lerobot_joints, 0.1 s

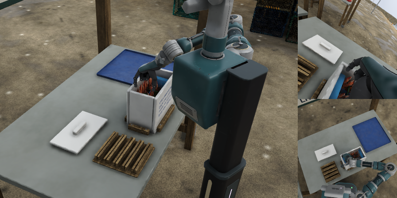R joints 88 50 -103 133 48 -55 69, 418 -14 243, -6 13 -99, 86 50 1, 46, tips 15 4 124, 21 89 125, 6 41 64, -10 38 59, -21 38 55. Torso joints 733. Base. Camera -558 764 1063, 63 -52 -58, -61 -79 4
{"j1.pos": 87.8, "j2.pos": 49.9, "j3.pos": -102.7, "j4.pos": 133.0, "j5.pos": 47.7, "j6.pos": -55.2, "j7.pos": 68.8, "grip.pos": 48, "thumb_x.pos": 15.3, "thumb_y.pos": 3.9, "thumb_z.pos": 124.1, "index_x.pos": 20.9, "index_y.pos": 89.3, "index_z.pos": 125.2, "middle_x.pos": 5.8, "middle_y.pos": 40.5, "middle_z.pos": 63.8, "ring_x.pos": -9.8, "ring_y.pos": 37.5, "ring_z.pos": 59.2, "little_x.pos": -21.1, "little_y.pos": 38.1, "little_z.pos": 54.5, "t1.pos": 733.0, "forward.pos": 0.0, "left.pos": 0.0, "turn_left.pos": 0.0}

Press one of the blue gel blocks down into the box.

{"j1.pos": 85.2, "j2.pos": 49.9, "j3.pos": -102.6, "j4.pos": 133.2, "j5.pos": 42.9, "j6.pos": -56.5, "j7.pos": 72.9, "grip.pos": 49, "thumb_x.pos": 15.4, "thumb_y.pos": 4.0, "thumb_z.pos": 124.9, "index_x.pos": 20.9, "index_y.pos": 89.4, "index_z.pos": 125.2, "middle_x.pos": 6.2, "middle_y.pos": 41.0, "middle_z.pos": 64.6, "ring_x.pos": -10.0, "ring_y.pos": 37.5, "ring_z.pos": 58.6, "little_x.pos": -21.1, "little_y.pos": 38.0, "little_z.pos": 55.6, "t1.pos": 733.0, "forward.pos": 0.0, "left.pos": 0.0, "turn_left.pos": 0.0}
